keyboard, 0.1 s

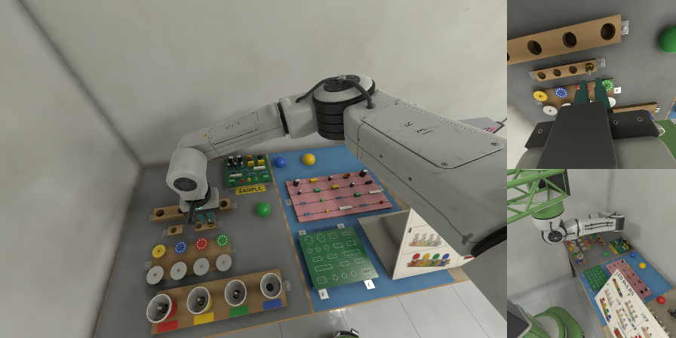R -141 526 242, 0 100 -1, 99 0 16, 15. Base. Camera 616, 0 77 64, 100 0 0

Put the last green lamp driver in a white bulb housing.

> a1 f2 w1
